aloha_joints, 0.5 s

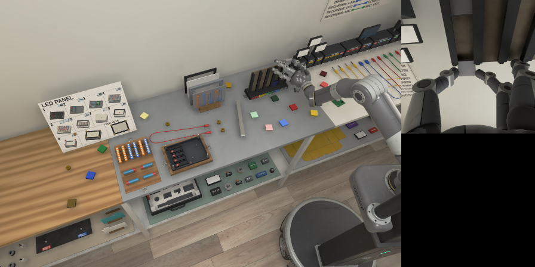R joints -35 57 -15 96 30 -74 -55, 841 312 216, 95 31 5, -32 94 11, 36, tips 0 -33 176, 30 100 174, 0 27 178, -30 101 174. Torso joints 794. Base. Camera -352 884 1334, 54 -2 -84, -4 -100 0
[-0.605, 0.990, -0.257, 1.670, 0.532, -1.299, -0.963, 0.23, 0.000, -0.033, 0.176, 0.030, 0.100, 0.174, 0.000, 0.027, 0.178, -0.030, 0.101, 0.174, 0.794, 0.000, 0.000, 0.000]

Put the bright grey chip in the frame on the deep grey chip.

[-0.604, 0.950, -0.265, 1.734, 0.506, -1.303, -0.954, 0.32, 0.000, -0.040, 0.176, 0.030, 0.106, 0.171, 0.000, 0.035, 0.178, -0.030, 0.107, 0.170, 0.794, 0.000, 0.000, 0.000]
